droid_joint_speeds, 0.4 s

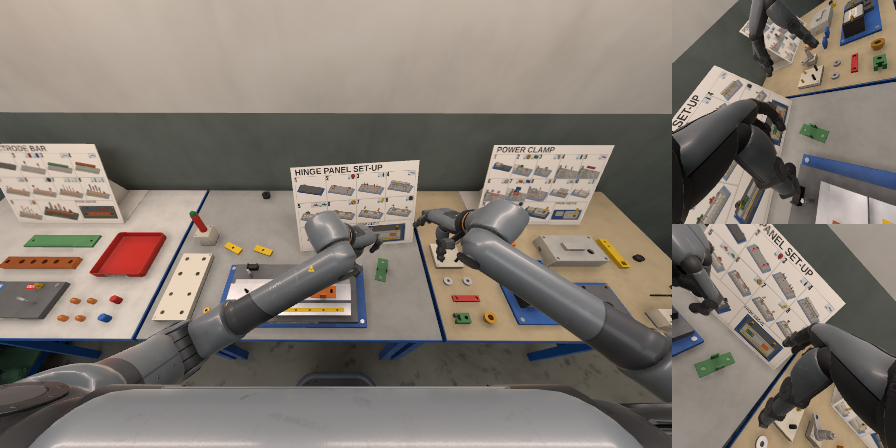R joints -4 65 -19 132 36 -59 34, 481 -264 190, 0 -1 -100, 97 26 0, 96, tips 17 -13 122, 29 106 123, 6 107 125, -18 107 121. L joints 19 20 -53 117 18 -74 17, 444 -71 159, 1 0 -100, -65 76 -1, 33, tips 17 -13 111, 27 -80 112, 6 -44 75, -13 -40 67. Torso joints 817. Base. Head 0 52. Camera 125 0 715, 61 0 -79, 0 -100 0

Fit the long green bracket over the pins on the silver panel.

[0.00, 0.00, 0.00, 0.00, 0.00, 0.00, 0.00, 0.00, 0.000, 0.000, 0.000, 0.000, 0.000, 0.000, 0.000, 0.000, 0.000, 0.000, 0.000, 0.000, 0.65, -0.14, -0.02, -0.73, 1.15, 0.25, -1.17, 0.66, 0.000, 0.000, 0.000, 0.000, 0.000, 0.000, 0.000, 0.000, 0.000, 0.000, 0.000, 0.000, 0.000, 0.000, 0.000, 0.000, 0.00, 0.00]
